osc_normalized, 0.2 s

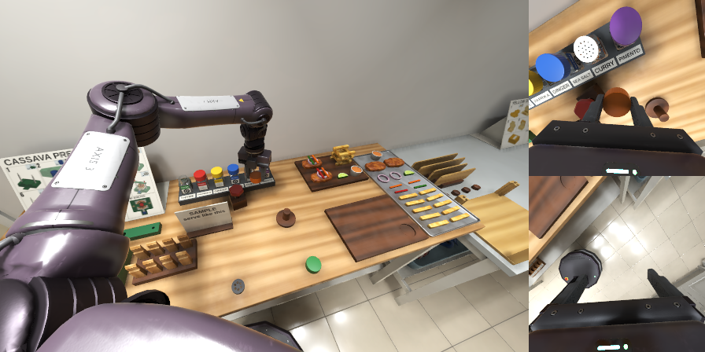R 362 -507 269, 0 0 -100, 0 -100 0, 110. L 583 229 132, -1 0 -100, 9 -100 0, 47. Base. Head 20 44. Camera 132 27 619, 67 25 -70, 34 -94 0

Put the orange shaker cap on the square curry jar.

[0.000, 0.000, 0.000, 0.000, 0.000, 0.000, -1.00, 0.238, 0.203, 0.064, -0.008, 0.003, 0.422, 0.22, 0.000, 0.000, 0.000, 0.000, 0.000]
